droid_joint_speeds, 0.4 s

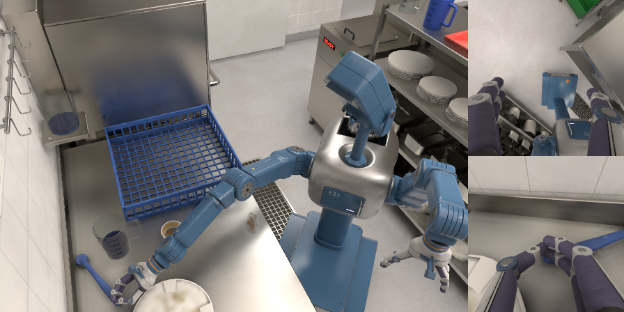R joints 114 24 39 -61 -15 145, 843 -573 36, 76 -47 -44, -52 -85 2, 0, tips 0 -5 144, 12 4 146, -12 4 146. L joints 154 0 41 0 -111 90, 550 225 300, 0 0 -100, 0 -100 0, 126, tips 0 75 145, 12 -74 147, -12 -74 147. Torso joints 521. Camera 1198 -9 1218, -66 -29 -70, -40 92 0

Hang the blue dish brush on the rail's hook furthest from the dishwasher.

[-0.16, 0.01, -0.23, 0.35, 0.05, -0.41, 1.00, 0.000, 0.000, 0.000, 0.000, 0.000, 0.000, 0.000, 0.000, 0.000, 0.00, 0.00, 0.00, 0.00, 0.00, 0.00, 0.00, 0.000, 0.000, 0.000, 0.000, 0.000, 0.000, 0.000, 0.000, 0.000, 0.000]
